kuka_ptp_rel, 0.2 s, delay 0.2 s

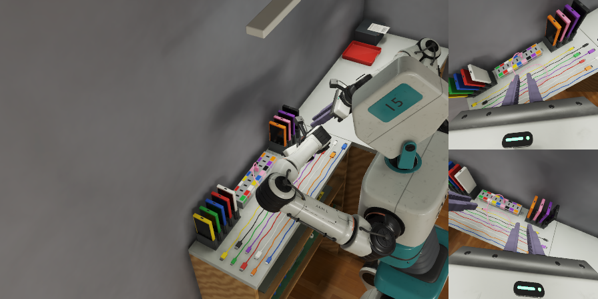R joints 125 63 -98 138 -97 76 62, 435 -190 241, 61 14 -78, 26 -97 2, 20. L joints 123 20 -104 117 -97 71 77, 459 5 202, 54 -11 -83, -36 -93 -11, 20. Torso joints 351. Base. Camera -139 1036 1544, 44 -53 -72, -83 -55 -11

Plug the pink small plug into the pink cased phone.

R: PTP_REL {A1 0.08, A2 -4.00, A3 0.05, A4 -0.77, A5 -0.56, A6 2.67, A7 6.68}
L: PTP_REL {A1 -2.74, A2 5.52, A3 -0.12, A4 -2.63, A5 5.00, A6 0.64, A7 -21.23}
